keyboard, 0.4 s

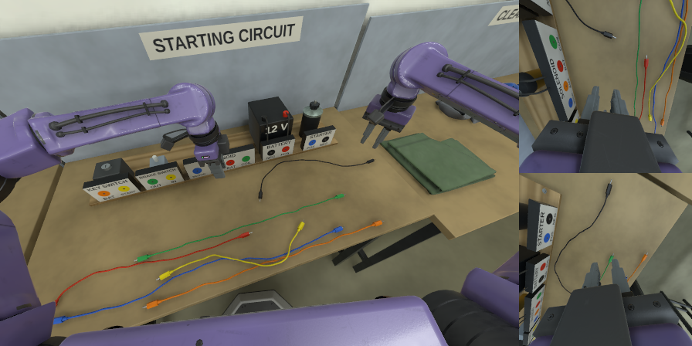R 325 388 414, 4 100 4, 79 0 -62, 24. L -113 428 337, 10 100 0, 5 -1 -100, 24. Base. Head -5 53. Camera 1487, 0 80 61, 100 0 0

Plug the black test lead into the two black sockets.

R> d36 f31 w27 e7 L> d37 f19 w6 e23
